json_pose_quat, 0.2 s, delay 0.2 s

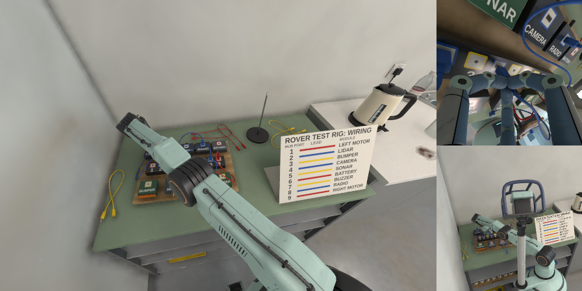R 572 297 940, 1 -50 -87, -5 -86 50, 3, tips 0 -12 135, 9 0 133, -8 1 133. Base. Camera 48 195 1554, 67 -12 -73, -18 -98 0
{"arm": {"position": [0.572, 0.297, 0.940], "rotation": [0.259, 0.966, -0.024, 0.012], "gripper": 0.003, "thumb": [0.000, -0.012, 0.135], "index": [0.009, 0.000, 0.133], "middle": [-0.008, 0.001, 0.133]}, "base": [0.000, 0.000, 0.000]}

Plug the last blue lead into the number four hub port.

{"arm": {"position": [0.573, 0.297, 0.936], "rotation": [0.248, 0.968, -0.022, 0.014], "gripper": 0.000, "thumb": [0.000, -0.014, 0.136], "index": [0.003, -0.002, 0.129], "middle": [-0.003, -0.001, 0.130]}}
